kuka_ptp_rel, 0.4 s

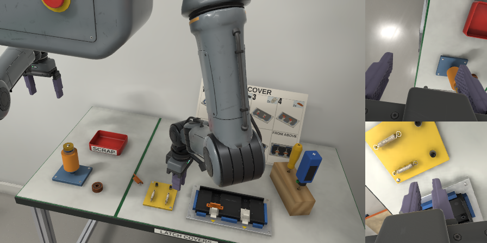R joints -24 19 -18 95 -20 -64 -31, 218 -216 874, 0 0 -100, 96 -27 0, 20. L joints -10 -5 14 110 4 -100 -18, 360 308 1049, 0 -6 -100, -1 -100 6, 94. Torso joints 725. Base. Camera -504 -308 1614, 82 11 -56, 19 -98 8

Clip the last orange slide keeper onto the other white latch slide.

R: PTP_REL {A1 6.71, A2 -5.11, A3 -12.44, A4 -4.16, A5 13.78, A6 -4.42, A7 6.33}
